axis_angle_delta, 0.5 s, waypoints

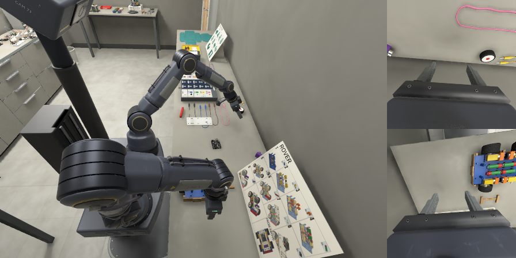R 362 -186 192, 0 0 -100, 2 100 0, 66. L 634 429 123, 53 0 -85, 0 100 0, 77. Base. Camera 263 -437 853, 7 70 -71, 100 -5 4

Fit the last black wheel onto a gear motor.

right position: 0.0 0.0 0.0; rotation: -0.97 0.22 -0.07 0.1
left position: 5.1 13.6 0.0; rotation: 0.00 -1.00 0.00 19.3
base: 0.0 0.0 0.0
